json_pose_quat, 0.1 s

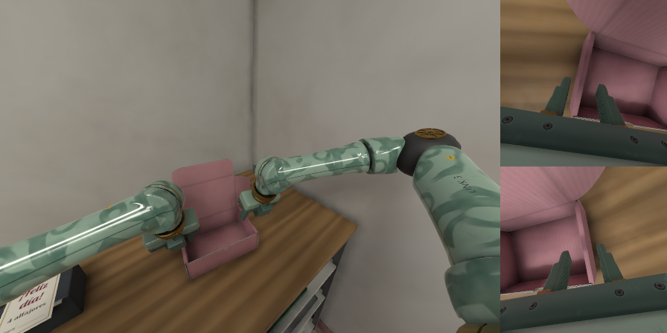R 544 -241 102, 42 9 -90, 2 -100 -10, 40. L 543 -28 99, 40 -8 -91, 1 -100 9, 40. Base. Camera 175 -43 484, 79 -42 -44, -47 -88 0
{"right": {"position": [0.544, -0.241, 0.102], "rotation": [0.049, -0.976, 0.001, -0.213], "gripper": 0.040}, "left": {"position": [0.543, -0.028, 0.099], "rotation": [0.045, 0.978, 0.016, 0.204], "gripper": 0.040}, "base": [0.000, 0.000, 0.000]}

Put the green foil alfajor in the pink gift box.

{"right": {"position": [0.544, -0.241, 0.103], "rotation": [0.053, -0.977, 0.002, -0.206]}, "left": {"position": [0.543, -0.028, 0.100], "rotation": [0.049, 0.979, 0.017, 0.197]}}
